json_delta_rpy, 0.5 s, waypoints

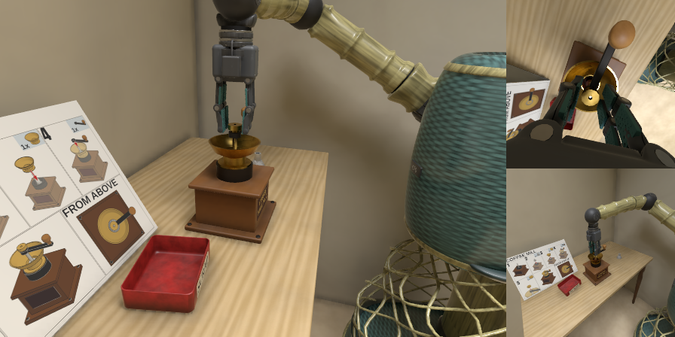R 650 159 227, 0 0 -100, -100 5 0, 36. Camera 559 778 388, 8 -92 -39, -99 -10 3

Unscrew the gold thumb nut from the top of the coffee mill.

{"arm": {"position": {"x": -0.5, "y": -0.5, "z": 0.7}, "rotation": {"roll": 0.0, "pitch": 0.1, "yaw": -63.0}}}
